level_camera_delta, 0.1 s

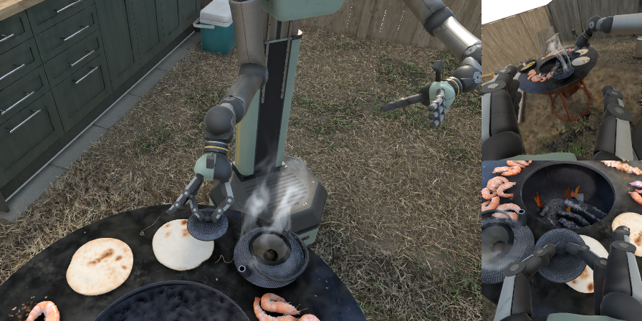R -53 728 630, -10 64 -76, -99 -8 6, 14, tips 0 -18 143, 23 85 143, 0 14 145, -23 85 143. L 469 576 876, -83 13 -54, -46 39 80, 126, tips 0 76 145, 23 -74 147, 0 -74 147, -23 -74 147. Camera 850, 2 66 75, 100 -4 0

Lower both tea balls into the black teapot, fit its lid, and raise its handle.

R547491486500490500486t500517493i500505497m500475487r500505497 L500500500500500500500
